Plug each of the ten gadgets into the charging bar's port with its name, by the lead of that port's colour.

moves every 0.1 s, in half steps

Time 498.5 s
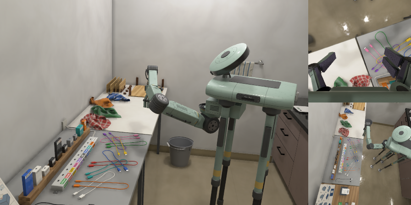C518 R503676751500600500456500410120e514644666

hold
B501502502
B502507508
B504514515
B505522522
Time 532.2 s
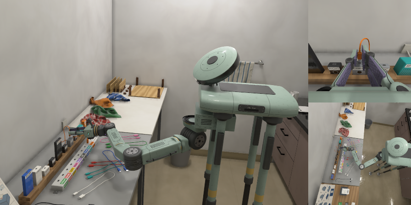C518 R383701681402516513513500599011e483694593

hold
hold
R500508500
R498514501
R498516501
R500512500
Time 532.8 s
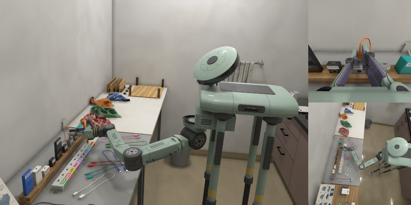C518 R383704682402516513513500599011e483696593

R500510500
R500512500
R500516500
R500520500
R500526500
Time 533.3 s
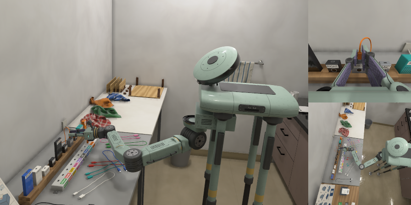C518 R383705682402515513513500599011e483697593

R500532500
R498534501
R498532501
R498534501
hold
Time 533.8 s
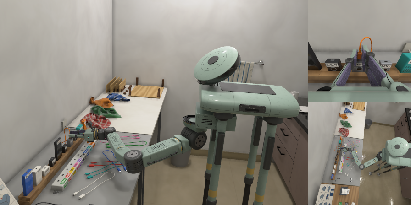C518 R383706681402513513513500599011e484699593

hold
R498516501
R498502501498500491514
R499498502
hold
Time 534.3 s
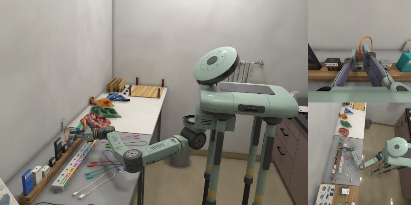C518 R383707682402516513513500599019e483698593

hold
hold
hold
R531494492500498500505
R561486484499496498500
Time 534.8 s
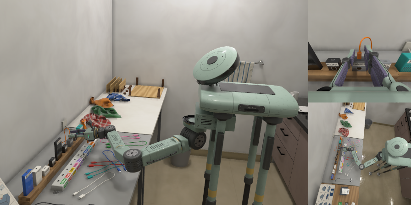C518 R385706681402516512512500599027e484697592

R569478461499488489500e514476465
R561472440501480482500
R545472430502474478500
R531474426501470475500
R523478427503470474500
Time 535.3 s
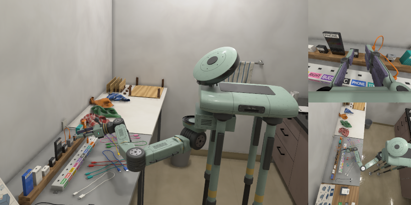C518 R400699666405531495494499600031e487690584

R522482429505470474500
R520486429505470476500
R520492431507470477500
R517496432508468477500
R517498432508468477500
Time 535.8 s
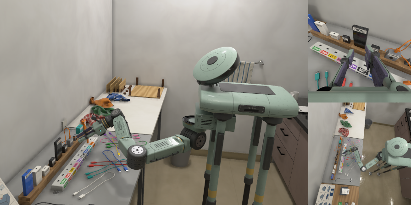C518 R405696647419552473467497594031e488686583

R516502436510468480500
R515504438512468480500e505480491
R515508438512470480500e508458486
R516506436513470483500e515446477
R515506438515470483500e519446476
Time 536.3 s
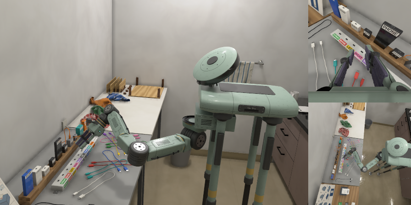C518 R409697632437567460444496582031e490679579

R517506434515470483500e521450477
R516508436515470483500e523454477
R516506436516470486500e524448480
R516508436518470486500e529452477
R517508434520470487500e531454478
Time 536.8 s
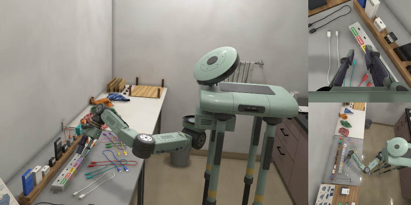C518 R414699612462582457420495560031e497666573

R517508434520470489500e533456478
R517508432519470491500e533462478
R517508432521470493500e532484476
R517508434521470493500e525504476
R517510432521470493500
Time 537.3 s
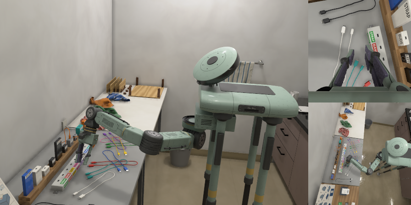C518 R418702594481592466406493534031e505659566

R517512434520470495500
R519514433521470498500
R519514435521470498500
R517514434519470499500
R515516438516470501500e524514480
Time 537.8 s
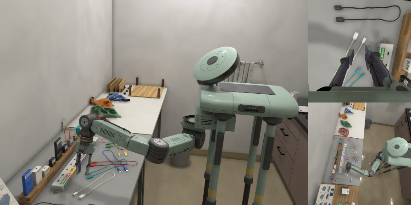C518 R423705576491598481400491504031e512666559

R515514448515474500500
R513512460512472501500
R507506477510444507500
R502502492507412510500e505502497
R500500500507396512500e500498500
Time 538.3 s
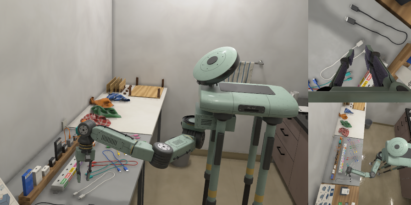C518 R426708567493599489411489457031e516669556

R500500500507392512500
R500500500509390513500e502504499
R500500500509390513500
R500498500507390512500
R499500502507392512500e498500501
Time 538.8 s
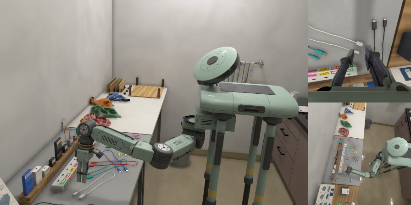C518 R426707567492599488492488401031e516670556

R499502502507394512500
R500500500509390513500
R500500500509390513500e502484501
R500500500507398512500e506472500
R500498500504436507500
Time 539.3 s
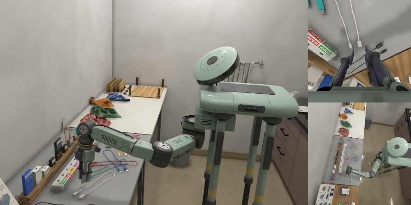C518 R426708567493599488579498439031e517667556

hold
hold
hold
R502530501
R502562501
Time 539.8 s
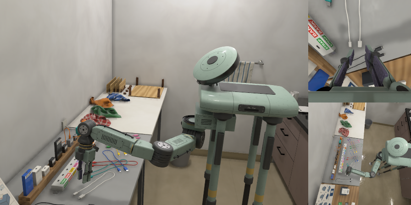C518 R426708567493599488584500447031e517668556

R500582500e511536491
R500580500
R500564500
R498544499
R499524498
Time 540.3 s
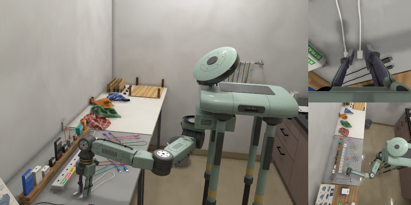C518 R426727567493599488584500446031e518678555

hold
R500502500499500502470
hold
hold
R498502499
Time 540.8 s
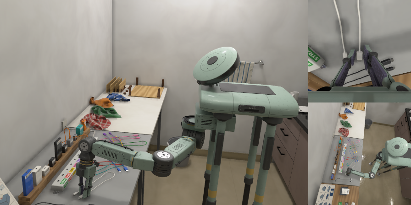C518 R426729567492599488584500446019e518678554

hold
hold
hold
hold
hold
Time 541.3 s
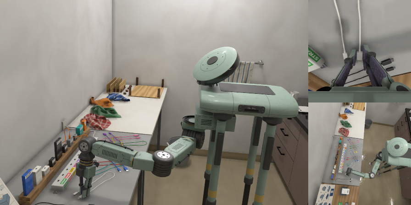C518 R426729567492599488584500446016e518678554

hold
R499466502501510498500
R499434502501520496500e492462506
R499420504500528494500e487452511
R496428507498534493500e486458513
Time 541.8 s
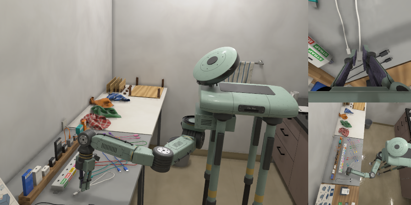C518 R426718567493599489577498436016e517672556

R495440509496536491500e483462516
R495448511496538491500
R495452511496536491500
R495454511494536490500e488458520
R497456512492538492500e490446520
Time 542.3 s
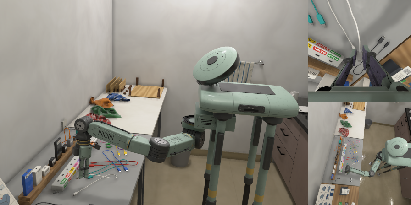C518 R424703570498599487550490414016e512662560

R497458512491536493500e491456518
R496458513493536494500e489470518
R496458513492538492500e491474518
R497460512491536493500
R496458513491536493500
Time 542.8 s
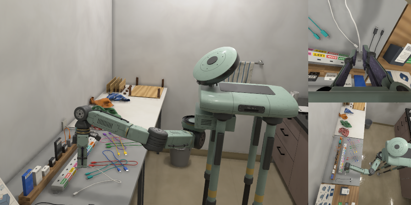C518 R423692574498598480516481403016e510653565

R497460512491536495500
R497460512489536495500
R497460512489536495500
R496458513491536495500e503472513
R499458512490536497500
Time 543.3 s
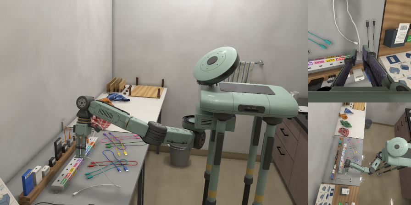C518 R422681577495596473482472406016e509647569

R499458510490536497500
R497456510488538497500
R497456512488538497500
R499456512490536499500
R500460508490534499500
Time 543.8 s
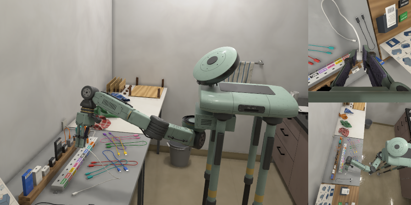C518 R422669580486593466451464421016e510641571

R501474504494522500500
hold
hold
hold
hold
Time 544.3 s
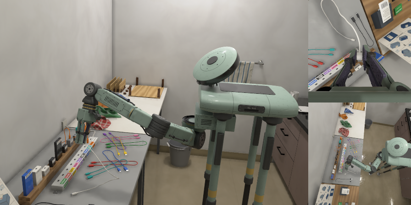C518 R422666581483592465443462427016e512640570

hold
R499482504494516498500
R498462506490530499500
R500452508487536501500
R500450506487536501500
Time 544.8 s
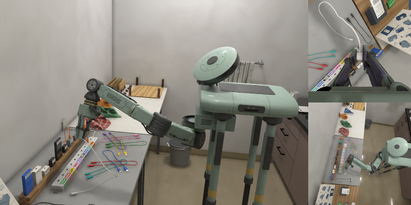C518 R422659582477590463431458441016e513637571

R500452506487536501500
R500452506487536501500
R500450506487536501500
R501448504487536501500e521480500
R501446504487536503500e518486497
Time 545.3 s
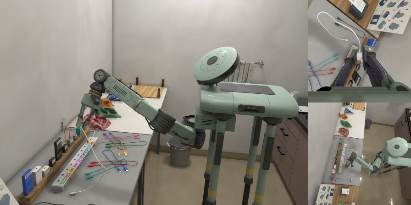C518 R422646584463585463416453473016e517633571

R501444504487536503500e506504493
R501444502487534503500e503504497
R500442500485534502500e513492499
R502438501482534503500
R502436501482534505500
